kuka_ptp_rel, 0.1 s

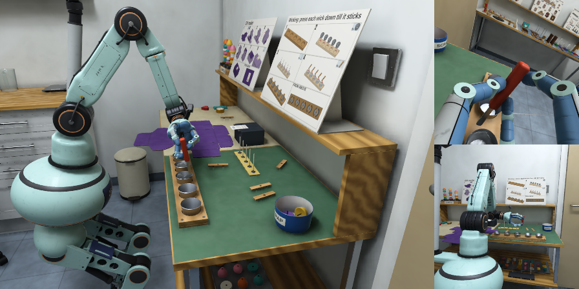R joints -3 20 132 -85 83 -100, 324 -228 157, 1 -99 -16, -99 1 -11, 29, tips 0 -9 146, 23 18 148, -24 15 148. Torso joints 152. Base. Camera 249 -1063 503, 19 91 -38, 98 -21 -1

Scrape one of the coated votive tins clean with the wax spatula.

PTP_REL {A1 -1.73, A2 1.94, A3 -0.35, A4 0.83, A5 2.97, A6 -0.53}
GRIP(14.2)
